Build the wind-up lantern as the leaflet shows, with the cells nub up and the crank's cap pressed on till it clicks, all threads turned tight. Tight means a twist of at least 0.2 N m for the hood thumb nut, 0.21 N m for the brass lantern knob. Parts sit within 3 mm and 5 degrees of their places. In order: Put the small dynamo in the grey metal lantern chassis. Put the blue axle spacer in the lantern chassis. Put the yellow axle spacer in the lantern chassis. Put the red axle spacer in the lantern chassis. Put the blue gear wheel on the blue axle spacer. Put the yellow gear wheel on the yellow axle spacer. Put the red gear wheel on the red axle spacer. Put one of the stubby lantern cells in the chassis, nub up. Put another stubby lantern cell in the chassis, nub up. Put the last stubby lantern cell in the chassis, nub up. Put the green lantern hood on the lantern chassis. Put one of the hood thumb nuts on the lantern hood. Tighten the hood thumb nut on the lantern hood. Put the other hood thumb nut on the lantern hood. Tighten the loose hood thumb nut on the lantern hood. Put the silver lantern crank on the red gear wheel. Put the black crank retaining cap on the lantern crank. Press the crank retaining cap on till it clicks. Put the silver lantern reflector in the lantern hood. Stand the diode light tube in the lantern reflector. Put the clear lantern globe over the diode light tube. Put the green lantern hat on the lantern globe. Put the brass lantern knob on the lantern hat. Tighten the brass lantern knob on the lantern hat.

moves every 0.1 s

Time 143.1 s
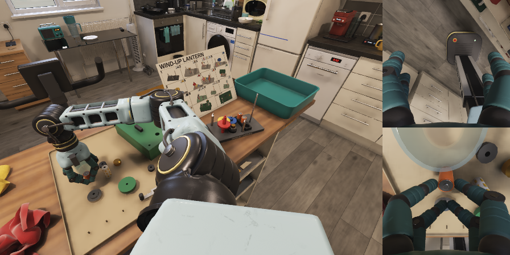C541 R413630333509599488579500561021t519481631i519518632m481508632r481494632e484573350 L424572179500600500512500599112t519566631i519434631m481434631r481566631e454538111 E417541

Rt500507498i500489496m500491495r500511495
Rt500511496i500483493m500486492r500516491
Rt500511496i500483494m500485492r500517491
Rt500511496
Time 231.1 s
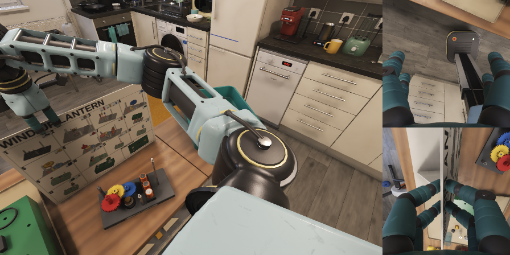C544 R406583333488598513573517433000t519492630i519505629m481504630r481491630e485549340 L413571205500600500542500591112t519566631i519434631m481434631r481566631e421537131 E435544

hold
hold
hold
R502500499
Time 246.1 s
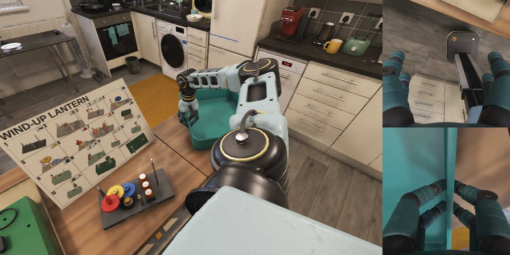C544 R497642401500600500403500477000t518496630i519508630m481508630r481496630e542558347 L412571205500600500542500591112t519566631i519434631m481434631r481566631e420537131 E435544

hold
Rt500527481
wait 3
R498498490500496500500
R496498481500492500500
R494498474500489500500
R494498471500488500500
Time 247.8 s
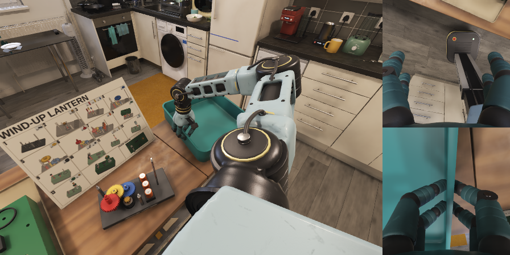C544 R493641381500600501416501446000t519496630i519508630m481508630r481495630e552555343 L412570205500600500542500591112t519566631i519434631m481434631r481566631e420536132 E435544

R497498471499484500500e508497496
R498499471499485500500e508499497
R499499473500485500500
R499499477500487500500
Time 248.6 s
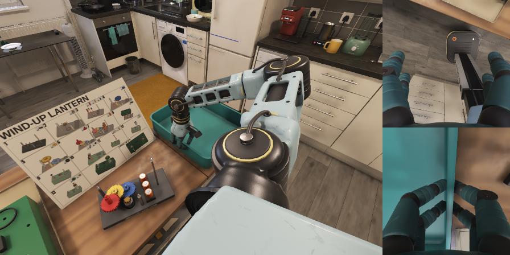C544 R491641367500600500433500426000t519496630i519508630m481508630r481495630e556554341 L412570205500600500542500591112t519566631i519434631m481434631r481566631e420537132 E435544

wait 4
R501498499
hold
hold
Rt500514492i500477487m500478487r500522487
Rt500501500i500501500m500499500r500499500
Rt500498500i500502500m500502500r500498500
Rt500496500i500504500m500504500r500496500
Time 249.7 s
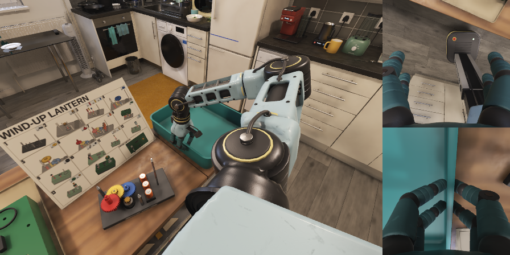C544 R492641368500600500433500426001t519494631i519511631m481510631r481493631e556554341 L412570205500600500542500591112t519566631i519434631m481434631r481566631e420537132 E435544

Rt500488500i500510500m500510500r500489500
Rt500479500i500519500m500520500r500481500
Rt500484500i500513500m500514500r500484500
Rt500491500i500507500m500507500
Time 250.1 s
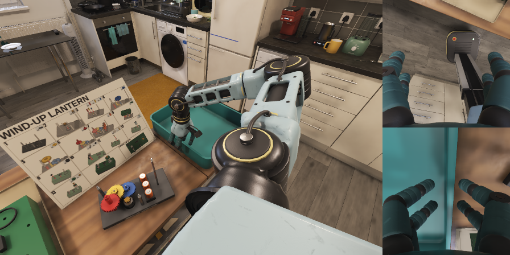C544 R492641368500600500433500426034t519475631i519526631m481526631r481477631e556554341 L412570205500600500542500591112t519566631i519434631m481434631r481566631e420537132 E435544

Rm500501500
hold
R501491499
R501476499
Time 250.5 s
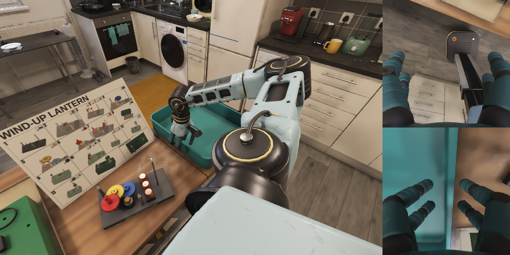C544 R492640368500600500433500426036t519474631i519526631m481526631r481474631e556554341 L412570205500600500542500591112t519566631i519434631m481434631r481566631e420537132 E435544

R501459499
R500445499
R500437499
R500432499
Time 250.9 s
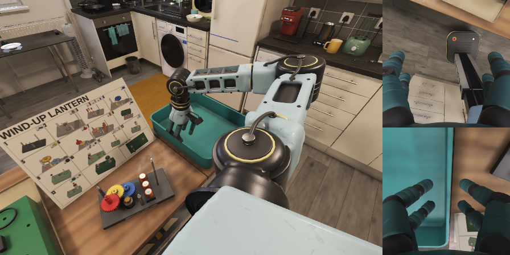C544 R491626368500600500433500426036t519474631i519526631m481526631r481474631e560552338 L412570205500600500542500591112t519566631i519434631m481434631r481566631e420537132 E435544

R501432499e508501495
R501432499
R501438499
R501447498
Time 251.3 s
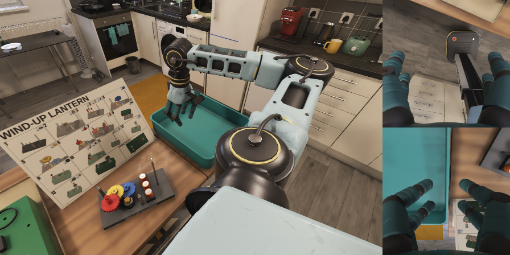C544 R491604368500600500433500426036t519474631i519526631m481526631r481474631e562552337 L412571205500600500542500591112t519566631i519434631m481434631r481566631e420537132 E435544

R501461499
hold
hold
hold
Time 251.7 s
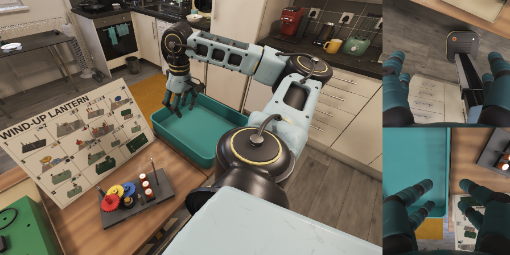C544 R492595368500600500433500426036t519474631i519526631m481526631r481474631e561552337 L412571205500600500542500591112t519566631i519434631m481434631r481566631e420537132 E435544

hold
hold
R495493491t500496500i500504500m500504500r500496500
R487488481
R474486465
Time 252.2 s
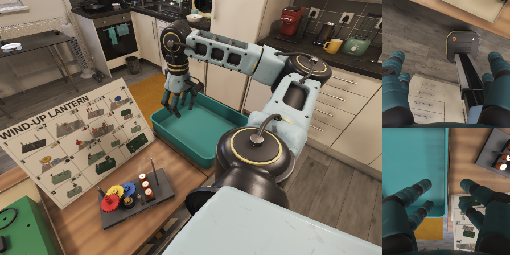C544 R490593366500600500433500426041t519471631i519528631m481528631r481472631e560552338 L412571205500600500542500591112t519566631i519434631m481434631r481566631e420537132 E435544

R464488451
R456492441
R452496435
R451501433
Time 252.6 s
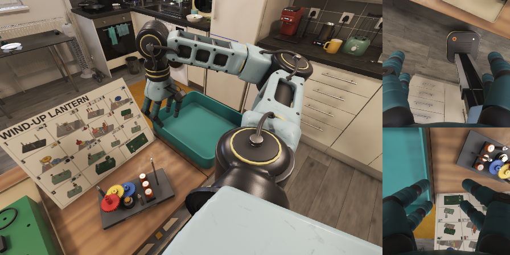C544 R477590350501600501433501426043t519470631i519530631m481530631r481470631e551552343 L412571205500600500542500591112t519566631i519434631m481434631r481566631e420537132 E435544

R451505432
R451510433499499501500
R453515435e435506515
R458523442e441507510
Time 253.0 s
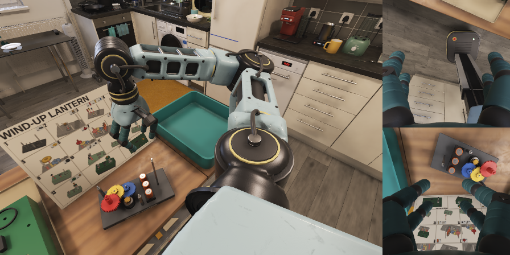C544 R461593329501600501433501426043t519470631i519530631m481530631r481470631e532555350 L412571205500600500542500591112t519566631i519434631m481434631r481566631e420537132 E435544

R466529452
R477531466
R487527480
R495519490
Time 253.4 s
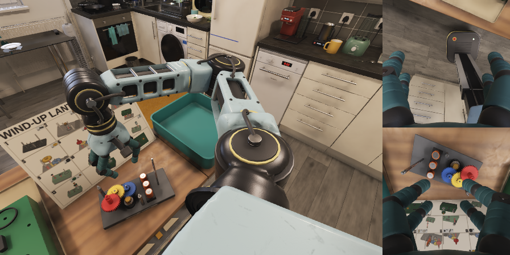C544 R453601317501600501433501425043t519470631i519530631m481530631r481470631e520557351 L413571205500600500542500591112t519566631i519434631m481434631r481566631e420537132 E435544

hold
hold
hold
hold
hold
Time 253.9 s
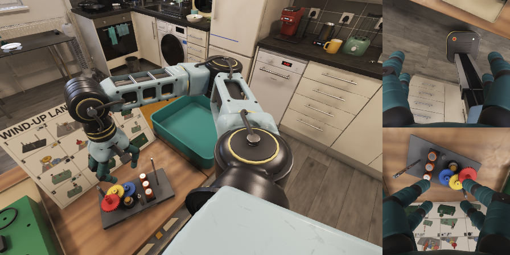C544 R452605316500600500433500425043t519470631i519530631m481530631r481470631e519558351 L412571205500600500542500591112t519566631i519434631m481434631r481566631e420537132 E435544

hold
R501500500
R501501501
hold
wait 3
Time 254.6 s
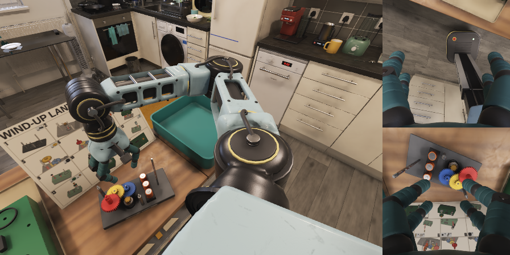C544 R452605316500600500433500425043t519470631i519530631m481530631r481470631e519558351 L412571205500600500542500591112t519566631i519434631m481434631r481566631e420537132 E435544

B501503502
B504512507
B509525515
B513538522
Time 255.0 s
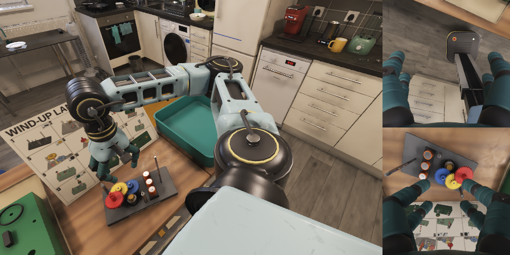C544 R451605315499600500433499425043t519470631i519530631m481530631r481470631e517558349 L412570204500600499542501591112t519566631i519434631m481434631r481566631e418537129 E435544

B516549528
B519557533
B520561536
B520562536
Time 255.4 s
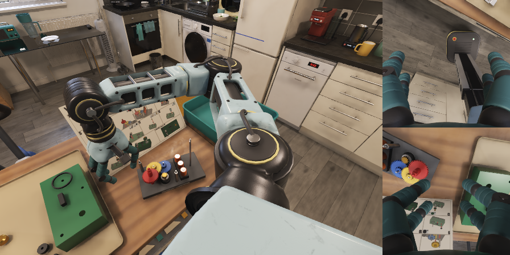C544 R451605316500600500433500425043t519470631i519530631m481530631r481470631e515558348 L412571204500600500542500591112t519566631i519434631m481434631r481566631e419537128 E435544

B519560534
B518554531
B515545527
B512534521
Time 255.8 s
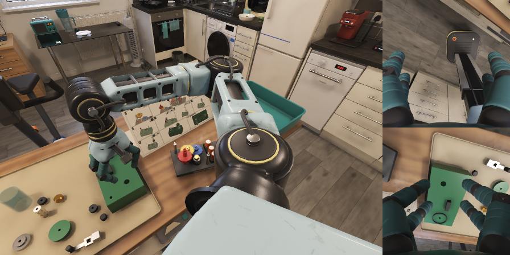C544 R452605316500600501433500425043t519470631i519530631m481530631r481470631e517558350 L413571205500600500542500591112t519566631i519434631m481434631r481566631e420537130 E435544

B507521513
B504510506
B505508505
B512517511
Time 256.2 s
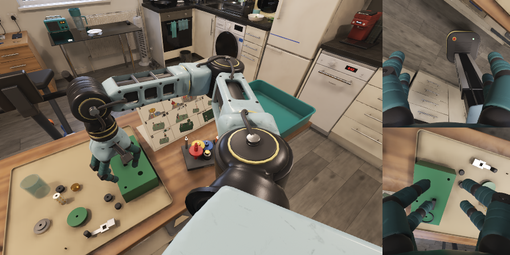C544 R452605317500600500433500425043t519470631i519530631m481530631r481470631e520558352 L413571205500600500542500591112t519566631i519434631m481434631r481566631e420537133 E435544

B519529519
B526540526
B531548532
B535553535
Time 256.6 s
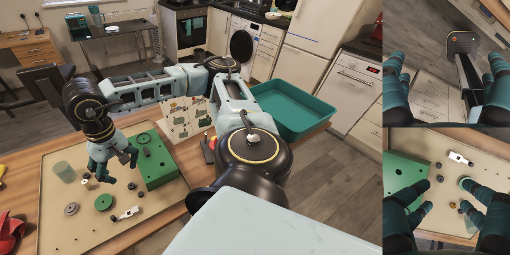C544 R451605315500600500433500425043t519470631i519530631m481530631r481470631e512558348 L412570204500600500542500591112t519566631i519434631m481434631r481566631e418537127 E435544

B535555536
B534554535
B532550533
B528543528
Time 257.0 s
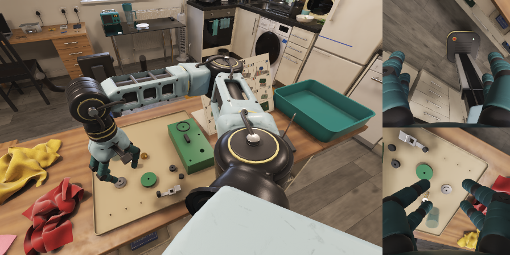C544 R452605316500600500433500425043t519470631i519530631m481530631r481470631e520558351 L413571205500600500542500591112t519566631i519434631m481434631r481566631e421537132 E435544

B522534522
B515523515
B508511508
hold
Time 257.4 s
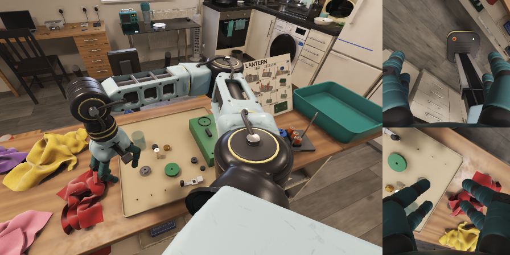C544 R453605317500600501433501425043t519470631i519530631m481530631r481470631e522558352 L414571205501600500542499591112t519566631i519434631m481434631r481566631e422537133 E435544

hold
hold
hold
hold
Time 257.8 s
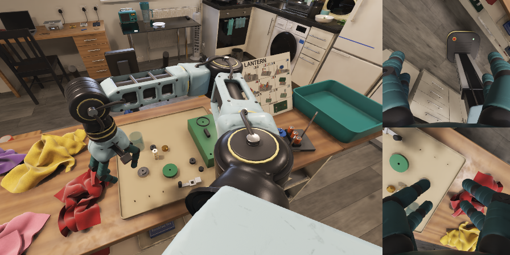C544 R451605316500600500433500425043t519470631i519530631m481530631r481470631e518558350 L412570205500600500542500591112t519566631i519434631m481434631r481566631e419537131 E435544

hold
hold
hold
hold
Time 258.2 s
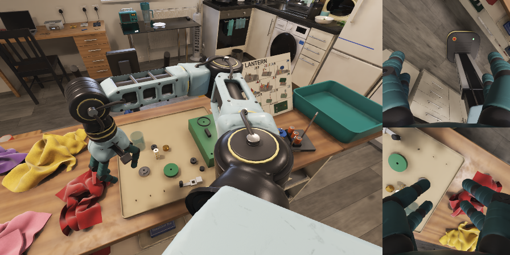C544 R452605316500600500433500425043t519470631i519530631m481530631r481470631e519558351 L413571205500600500542500591112t519566631i519434631m481434631r481566631e420537132 E435544

hold
hold
E499500
E486500
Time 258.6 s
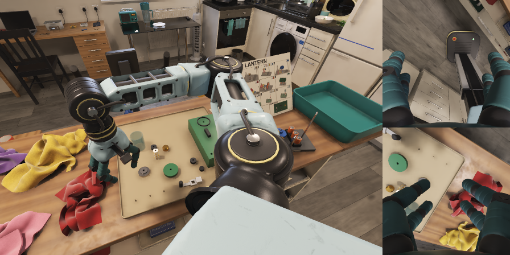C544 R452605316500600500433500425043t519470631i519530631m481530631r481470631e519558351 L412571205500600500542500591112t519566631i519434631m481434631r481566631e420537132 E435544

E462499
E437499
E428499
E443500
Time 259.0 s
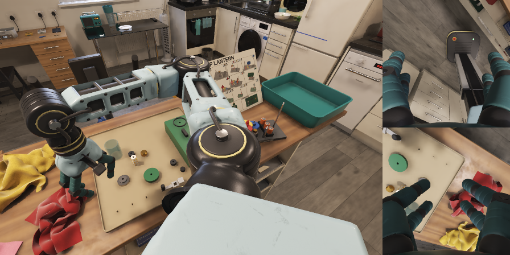C544 R435605305500600500449500414043t519470631i519530631m481530631r481470631e494558352 L418571188500600500524500597112t519566631i519434631m481434631r481566631e440537118 E424544

hold
hold
hold
hold
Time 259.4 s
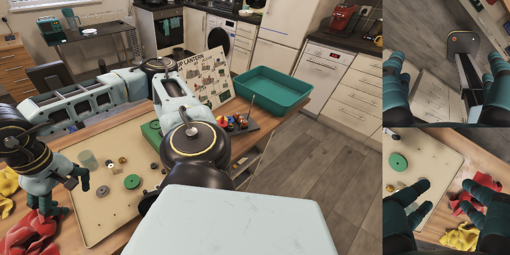C544 R426605297500600500460500409043t519470631i519530631m481530631r481470631e480558351 L423571179500600500513500599112t519566631i519434631m481434631r481566631e453537112 E417544

hold
hold
R506495508500502500500t500502500i500498500m500498500r500502500
R511490519500503500500t500505500i500495500m500495500r500505500
R520488537500506500500
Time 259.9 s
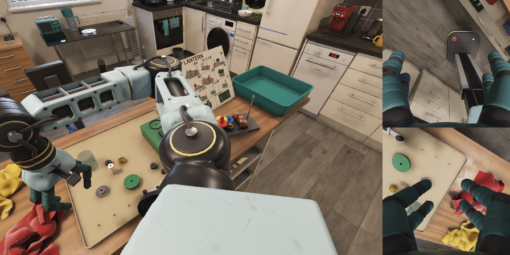C544 R428604300500600500458500409038t519473631i519527631m481527631r481473631e482557352 L424571179500600500512500599112t519566631i519434631m481434631r481566631e454537112 E417544

R528489552500509500500t500505500i500495500m500495500r500504500
R534492564500511500500t500501500i500499500m500499500r500501500
R537495569500512500500t500507498i500489497m500489497r500511497
R538499571501513500500t500502500i500497500m500498500r500503500
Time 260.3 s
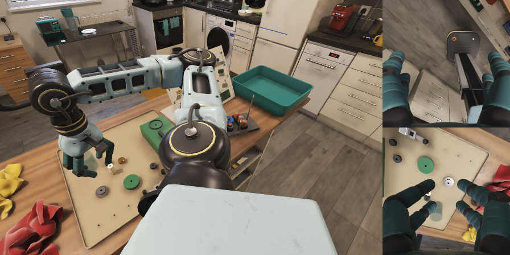C544 R436601317499600499449499414030t519477631i519523631m481523631r481477630e503554355 L424571179500600500512500599112t519566631i519434631m481434631r481566631e453537112 E417544

R538501572501513499500t500507498i500489497m500489497r500510497
R538504572501513499500t500499501i500501501m500501501r500499501e561494487
R538507572501513499500t500498501i500503501m500503501r500497501
R538511571501512500500r500495502
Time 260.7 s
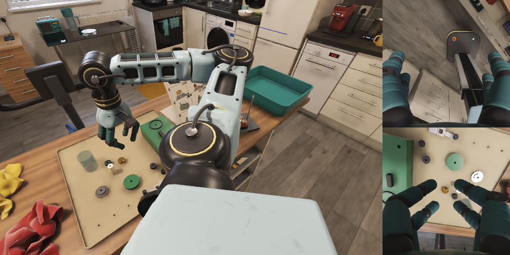C544 R449603343500600500436499423025t519479631i519520630m481520630r481480630e524552351 L423571179500600500512500599112t519566631i519434631m481434631r481566631e453537112 E417544

R538515571501512499500
R538520570501512499500
R536527567501512499500e519496490
R533537562501511500500e513499493
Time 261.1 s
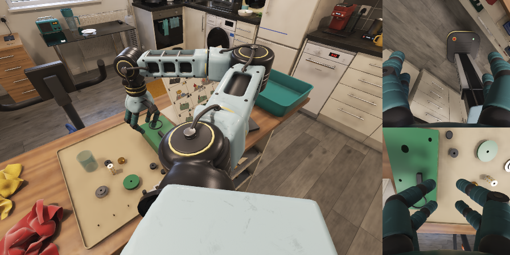C544 R461609364500600499427499432027t519478631i519521631m481522631r481478631e534550346 L423571179500600500512500599112t519566631i519434631m481434631r481566631e453537112 E417544

R529545554501510500500e506502497
R523549541502507500500e501504500
R516547527502505500500
R510539515
